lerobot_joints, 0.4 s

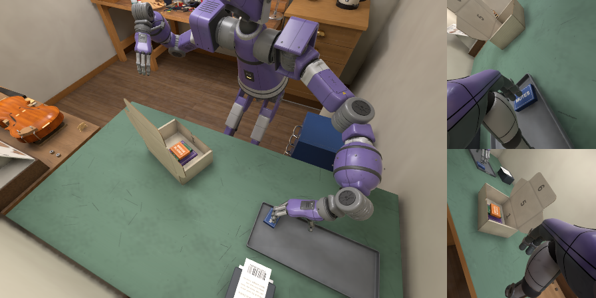R joints 15 53 58 132 95 -96 -27, 339 -363 222, 24 -5 -97, 70 70 14, 64, tips 15 7 124, 21 87 125, 4 86 126, -12 87 122. L joints 90 66 -66 55 122 -75 -106, 526 464 44, 23 3 -97, -17 99 -1, 96, tips 15 17 120, 21 -99 125, 4 -99 125, -12 -98 122. Torso joints 401. Base. Camera 842 401 747, -50 -34 -80, -57 82 0
{"right_j1.pos": 14.9, "right_j2.pos": 53.0, "right_j3.pos": 57.8, "right_j4.pos": 132.5, "right_j5.pos": 95.0, "right_j6.pos": -96.4, "right_j7.pos": -26.7, "right_grip.pos": 67, "right_thumb_x.pos": 15.1, "right_thumb_y.pos": 7.0, "right_thumb_z.pos": 124.2, "right_index_x.pos": 20.8, "right_index_y.pos": 86.6, "right_index_z.pos": 125.3, "right_middle_x.pos": 3.7, "right_middle_y.pos": 86.3, "right_middle_z.pos": 125.6, "right_ring_x.pos": -12.3, "right_ring_y.pos": 87.1, "right_ring_z.pos": 121.5, "left_j1.pos": 90.4, "left_j2.pos": 66.4, "left_j3.pos": -66.3, "left_j4.pos": 54.7, "left_j5.pos": 122.1, "left_j6.pos": -75.3, "left_j7.pos": -106.3, "left_grip.pos": 100, "left_thumb_x.pos": 15.0, "left_thumb_y.pos": 17.5, "left_thumb_z.pos": 120.2, "left_index_x.pos": 21.1, "left_index_y.pos": -98.9, "left_index_z.pos": 125.0, "left_middle_x.pos": 4.0, "left_middle_y.pos": -98.9, "left_middle_z.pos": 125.1, "left_ring_x.pos": -12.5, "left_ring_y.pos": -98.2, "left_ring_z.pos": 122.0, "t1.pos": 400.6, "forward.pos": 0.0, "left.pos": 0.0, "turn_left.pos": 0.0}

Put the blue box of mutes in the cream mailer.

{"right_j1.pos": 14.9, "right_j2.pos": 53.0, "right_j3.pos": 57.8, "right_j4.pos": 132.5, "right_j5.pos": 95.0, "right_j6.pos": -96.4, "right_j7.pos": -26.7, "right_grip.pos": 67, "right_thumb_x.pos": 15.0, "right_thumb_y.pos": 7.5, "right_thumb_z.pos": 124.3, "right_index_x.pos": 20.8, "right_index_y.pos": 86.0, "right_index_z.pos": 125.3, "right_middle_x.pos": 3.7, "right_middle_y.pos": 86.2, "right_middle_z.pos": 125.6, "right_ring_x.pos": -12.3, "right_ring_y.pos": 87.3, "right_ring_z.pos": 121.5, "left_j1.pos": 90.5, "left_j2.pos": 64.2, "left_j3.pos": -65.5, "left_j4.pos": 53.7, "left_j5.pos": 122.4, "left_j6.pos": -77.7, "left_j7.pos": -109.1, "left_grip.pos": 77, "left_thumb_x.pos": 14.9, "left_thumb_y.pos": 2.6, "left_thumb_z.pos": 124.3, "left_index_x.pos": 21.1, "left_index_y.pos": -84.0, "left_index_z.pos": 125.1, "left_middle_x.pos": 4.0, "left_middle_y.pos": -86.9, "left_middle_z.pos": 125.1, "left_ring_x.pos": -12.4, "left_ring_y.pos": -84.7, "left_ring_z.pos": 121.9, "t1.pos": 400.6, "forward.pos": -0.2, "left.pos": -0.1, "turn_left.pos": 0.0}
